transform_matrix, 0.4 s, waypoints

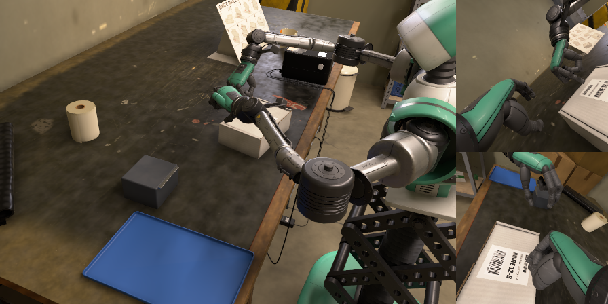R 584 -20 120, -26 -2 -97, 31 95 -10, 0, tips 21 44 80, 17 47 124, 6 44 74, -10 40 66, -22 38 60. L 590 138 169, 49 -31 -81, -69 43 -58, 52, tips 15 -13 125, 24 -80 125, 6 -81 125, -10 -40 66, -21 -39 60. Base. Camera 117 1040 748, 36 -73 -59, -88 -48 5
right matrix: -0.917 0.306 -0.257 0.584 0.322 0.946 -0.021 -0.020 0.236 -0.102 -0.966 0.120; gripper: 0.000; thumb: 0.021 0.044 0.080; index: 0.017 0.047 0.124; middle: 0.006 0.044 0.074; ring: -0.010 0.040 0.066; little: -0.022 0.038 0.060
left matrix: -0.526 -0.694 0.492 0.590 -0.850 0.428 -0.307 0.138 0.002 -0.580 -0.815 0.169; gripper: 0.052; thumb: 0.015 -0.013 0.125; index: 0.024 -0.080 0.125; middle: 0.006 -0.081 0.125; ring: -0.010 -0.040 0.066; little: -0.021 -0.039 0.060
base: 0.000 0.000 0.000

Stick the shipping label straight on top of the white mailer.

right matrix: -0.917 0.306 -0.257 0.574 0.322 0.946 -0.022 -0.058 0.237 -0.103 -0.966 0.142; thumb: 0.021 0.044 0.081; index: 0.017 0.047 0.125
left matrix: -0.526 -0.693 0.492 0.590 -0.850 0.428 -0.307 0.138 0.002 -0.580 -0.815 0.169; index: 0.024 -0.081 0.125
